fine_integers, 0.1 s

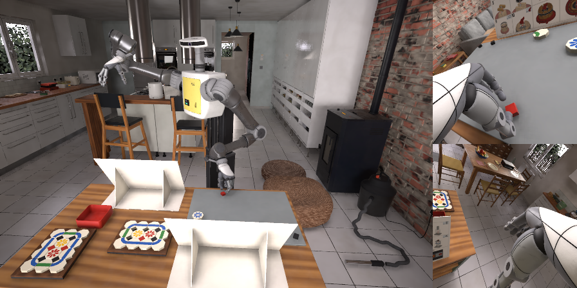R 549 -121 1444, 0 0 -100, 100 0 0, 104, tips 9 -10 133, 25 112 135, 7 113 135, -11 113 131. L 190 432 886, 17 4 -99, 2 -100 -4, 12, tips 16 -31 123, 18 -71 124, 7 -47 80, -11 -43 71. Base. Camera 893 1291 1609, -56 -74 -37, -80 60 1
54905,-12050,144427,-22211,-22214,34,10370,876,-995,13308,2490,11223,13492,653,11267,13535,-1139,11306,13135,18979,43165,88640,-30922,-240,-2613,1180,1634,-3060,12273,1805,-7068,12393,713,-4652,8016,-1065,-4316,7106,0,0,0

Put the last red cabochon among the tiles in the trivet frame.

54944,-12043,144411,-22211,-22215,57,10370,876,-993,13309,2491,11221,13493,654,11266,13535,-1140,11305,13136,19543,43179,87595,-30940,-250,-2780,1188,1600,-3059,12268,1727,-7088,12383,711,-4667,7953,-1066,-4317,7067,3,3,2
